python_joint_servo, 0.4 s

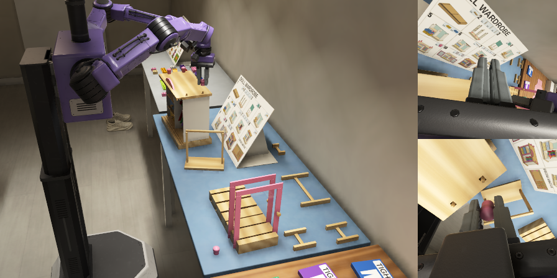R joints 120 -14 52 59 -13 -88 14, 523 98 325, -1 -1 -100, 91 -42 -1, 20. L joints 149 72 28 113 -56 -32 -128, 574 268 384, 63 -50 -60, 9 -72 69, 4. Torso joints 829. Base. Camera 125 -1505 962, 23 84 -49, 97 -25 1
right.servo_j([2.097, -0.238, 0.903, 1.027, -0.228, -1.537, 0.250])
right.gripper.move(0.020)
left.servo_j([2.603, 1.254, 0.489, 1.977, -0.982, -0.563, -2.233])
left.gripper.move(0.004)
torso.move(0.829)
base.move(0.000, 0.000, 0.000)

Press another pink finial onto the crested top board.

right.servo_j([2.008, -0.314, 0.897, 0.906, -0.259, -1.537, 0.249])
right.gripper.move(0.001)
left.servo_j([2.601, 1.256, 0.489, 1.977, -0.982, -0.561, -2.236])
left.gripper.move(0.007)
torso.move(0.830)
